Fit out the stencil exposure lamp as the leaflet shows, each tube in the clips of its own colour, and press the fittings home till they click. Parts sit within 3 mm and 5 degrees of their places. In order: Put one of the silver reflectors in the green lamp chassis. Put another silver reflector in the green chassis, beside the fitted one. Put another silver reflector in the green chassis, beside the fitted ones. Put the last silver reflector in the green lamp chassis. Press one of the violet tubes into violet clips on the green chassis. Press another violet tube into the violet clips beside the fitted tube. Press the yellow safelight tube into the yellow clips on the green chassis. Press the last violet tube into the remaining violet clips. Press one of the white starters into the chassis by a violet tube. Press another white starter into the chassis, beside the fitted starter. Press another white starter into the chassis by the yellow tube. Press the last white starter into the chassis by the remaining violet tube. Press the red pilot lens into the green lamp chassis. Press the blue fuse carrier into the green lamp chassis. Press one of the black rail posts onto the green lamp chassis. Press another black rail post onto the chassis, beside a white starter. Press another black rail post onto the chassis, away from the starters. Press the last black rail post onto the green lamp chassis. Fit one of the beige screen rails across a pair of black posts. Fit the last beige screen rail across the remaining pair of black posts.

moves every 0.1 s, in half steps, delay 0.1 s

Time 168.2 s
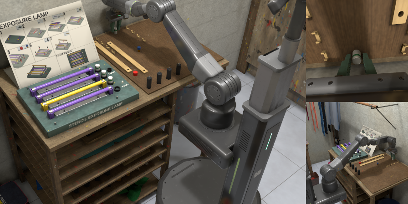C540 R468771720489598513422500438020e525692637

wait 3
R502474489500496500500
R504452473500494500500
R507446442500488500500
R509456414500480500500
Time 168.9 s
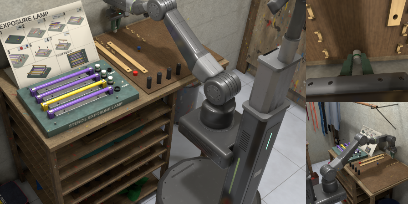C540 R469763714488598513425500434020e528684632

R509466400500476500500
R510474397500478500500
R510482394500478500500
R512484393499476498500
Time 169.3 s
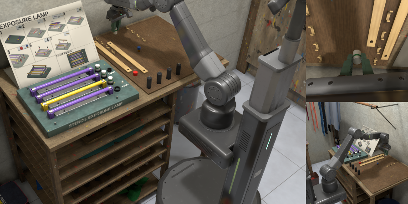C540 R470758695486598512436500423020e534666618

R512486393499476498500
R510490394500478500500
R510490394500478500500
R511490396497476499500
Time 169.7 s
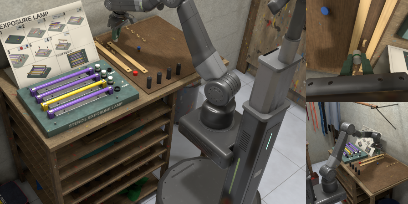C540 R472756671485598509450501413020e540655604

R511490396497476499500
R510490394500478500500
R512490393500478500500
R513490394500476500500
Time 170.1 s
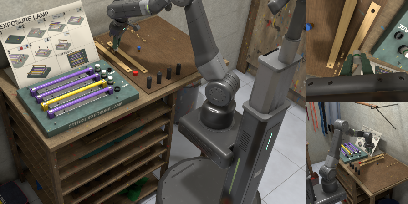C540 R474754648483598507466501406020e547648592

R513490394497476499500
R512490393497478499500
R512492393500478500500
R512492393500476500500
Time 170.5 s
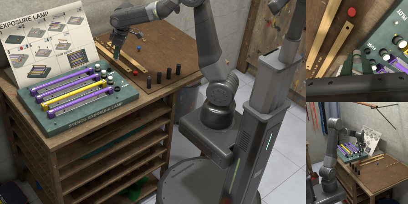C540 R477752622483598503486501401020e554643581

R511496396498476501500
R511502396497478499500
R511510396499478498500
R511520403500478500500
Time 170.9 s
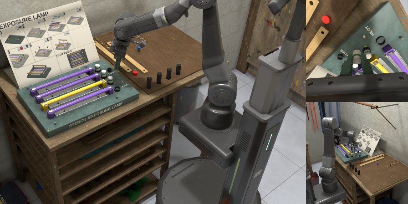C540 R479752599483599500503501400020e560640573

R509534428498484501500
R506540459498490501500
R502526484
R501508497
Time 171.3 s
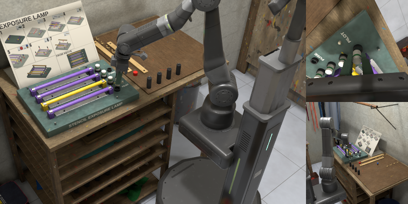C540 R480759588483598498512500401020e558641570

hold
hold
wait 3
R502500503
hold
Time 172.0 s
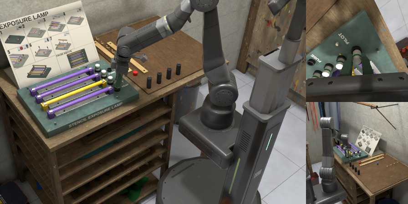C540 R480760589483598498512500401020e558641571

hold
hold
R500500500499500498500
R499504498
R500512500
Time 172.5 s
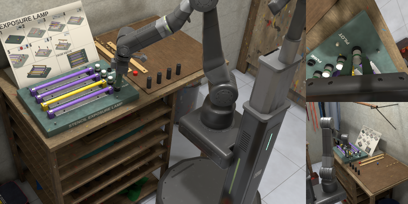C540 R480760589483599498512500401020e557641571

R501516502
R501520502
R502520499
R502514499
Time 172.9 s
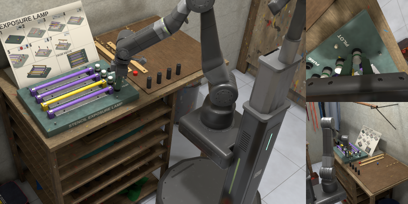C540 R480763589483599498512500401020e554642571

R503516501
hold
R503514501
R503506501
R503496501
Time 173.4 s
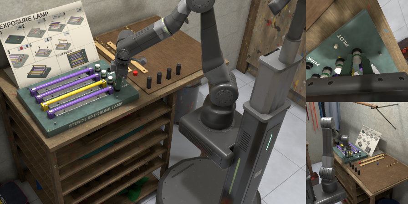C540 R480763589483599498512500401020e555642571

R503494501
hold
hold
R503498501
hold
R503498501500500500500
hold
R503498501500500500510
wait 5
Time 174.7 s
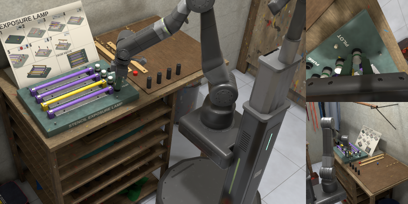C540 R480763589483599498512500401020e555642571

hold
hold
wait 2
R503474501
R503452505499502498500
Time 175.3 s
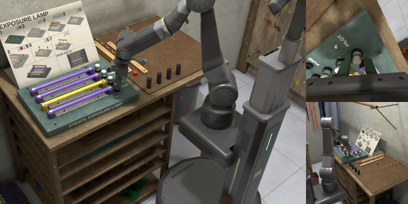C540 R480761589483599498512500401030e556642571

R511458519499512498500
R518478536498524497505
R522492543498530494500
R523500545498532494500
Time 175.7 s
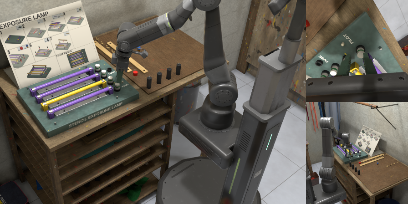C540 R483755594485599499499499400030e561640572

R524506546498534494500
R524510546498534494500
R523512545498534494500
R523512545498534494500
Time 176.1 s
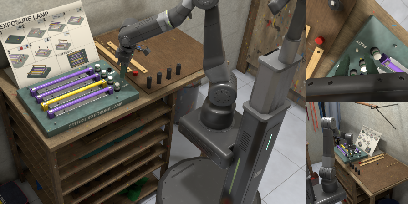C540 R487757604490599500474498403035e559641575

R523512545499534496500
R523512545499534496500
R525512544498534494500
R523512545498534494500
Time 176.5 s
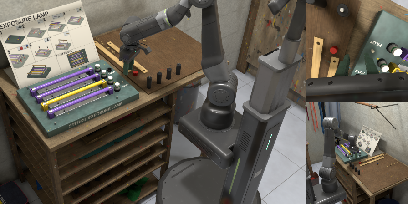C540 R493760615494600501447498415035e557642579

R522512543498534494500
R524512542498534494500
R524510542499532496500
R521510539499528496500
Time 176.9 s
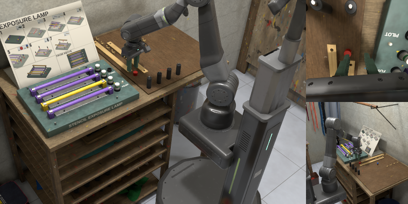C540 R497763623499600500429499429035e555643584

R513506523498518497500
R504502507
hold
hold
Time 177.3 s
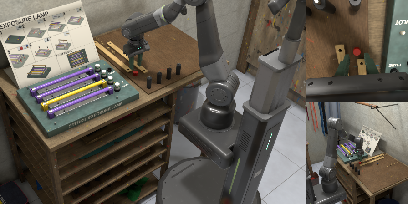C540 R499764627500600499422500437035e554644586

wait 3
R502498499
hold
hold
R503522498501500502500
R503544498
R502546499
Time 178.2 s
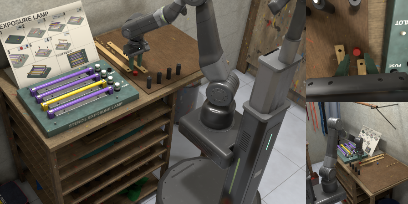C540 R499767627500600500422500437035e551645587

R500536500
R502522499
hold
hold
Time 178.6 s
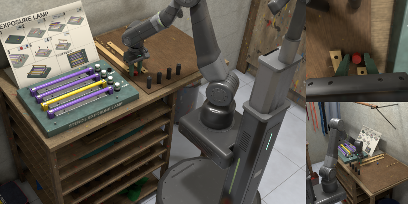C540 R499774627500600500422500437035e548647588

R503498501500500500466
hold
hold
hold
hold
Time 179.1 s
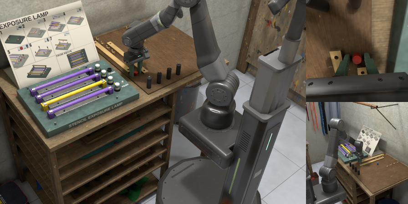C540 R499774627500600500422500437021e548647588

hold
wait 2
R495474489
R488450475
R477442448
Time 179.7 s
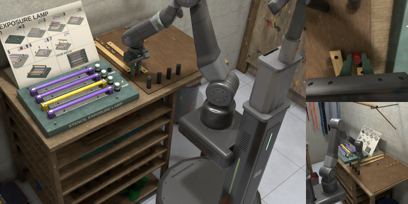C540 R498770626500600500422500437021e551645586

R464448425
R455458412500500500500
R455470412
R467498430
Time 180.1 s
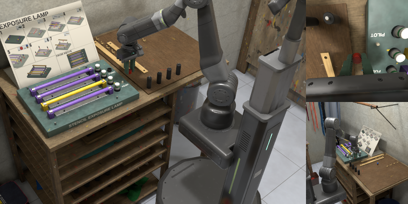C540 R490760609500600501422500437021e554643577

R479520454
R490520478
hold
hold
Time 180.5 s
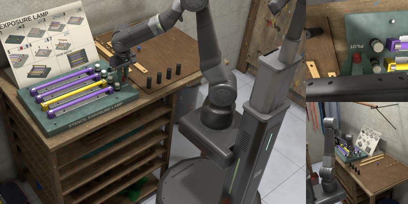C540 R485763601500600500422500437021e551644575

hold
hold
hold
R501502502
R501506504
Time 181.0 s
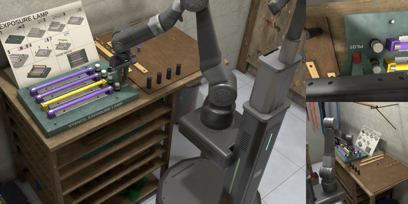C540 R485763601500600500422500437021e551644575

R502512503
R503516501
R502518499
R502518499
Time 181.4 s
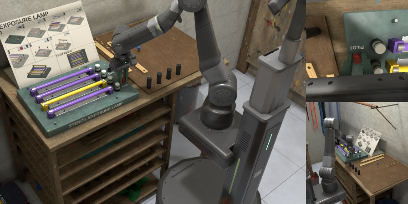C540 R485766601500600500422500437021e548645576

R503512501
R501510502
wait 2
R501502502
R501496502
